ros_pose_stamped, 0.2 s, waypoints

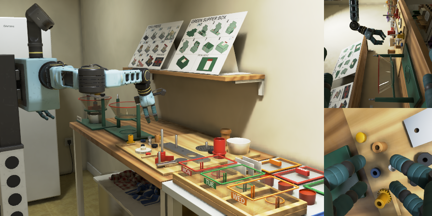R 460 -337 145, 40 22 -89, -42 -82 -39, 26, tips 18 -21 131, 19 21 131, -19 22 131, -19 -21 131. L 164 235 155, 21 -98 3, 3 -3 -100, 112, tips 19 66 131, 19 -66 131, -19 -66 131, -19 66 131. Base. Camera -420 -1679 448, 57 81 -16, 82 -57 -1
right_pose: {position: {x: 0.4599, y: -0.3373, z: 0.1454}, orientation: {x: -0.940, y: 0.250, z: -0.168, w: 0.161}}
right_gripper: {position: 0.0263}
right_thumb: {thumb_x: 0.0183, thumb_y: -0.0213, thumb_z: 0.1309}
right_index: {index_x: 0.0186, index_y: 0.0212, index_z: 0.1306}
right_middle: {middle_x: -0.0186, middle_y: 0.0220, middle_z: 0.1313}
right_ring: {ring_x: -0.0186, ring_y: -0.0215, ring_z: 0.1309}
left_pose: {position: {x: 0.1637, y: 0.2353, z: 0.1550}, orientation: {x: -0.066, y: 0.692, z: -0.713, w: 0.086}}
left_gripper: {position: 0.1117}
left_thumb: {thumb_x: 0.0186, thumb_y: 0.0661, thumb_z: 0.1310}
left_index: {index_x: 0.0186, index_y: -0.0661, index_z: 0.1311}
left_middle: {middle_x: -0.0186, middle_y: -0.0661, middle_z: 0.1311}
left_ring: {ring_x: -0.0186, ring_y: 0.0661, ring_z: 0.1310}
base: {forward: 0.0000, left: 0.0000, turn_left: 0.000}

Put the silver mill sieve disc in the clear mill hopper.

right_pose: {position: {x: 0.5006, y: -0.3898, z: 0.1317}, orientation: {x: -0.941, y: 0.254, z: -0.177, w: 0.138}}
right_gripper: {position: 0.0266}
right_thumb: {thumb_x: 0.0183, thumb_y: -0.0222, thumb_z: 0.1314}
right_index: {index_x: 0.0186, index_y: 0.0215, index_z: 0.1305}
right_middle: {middle_x: -0.0186, middle_y: 0.0224, middle_z: 0.1311}
right_ring: {ring_x: -0.0186, ring_y: -0.0215, ring_z: 0.1305}
left_pose: {position: {x: 0.1639, y: 0.2352, z: 0.1550}, orientation: {x: -0.063, y: 0.693, z: -0.713, w: 0.087}}
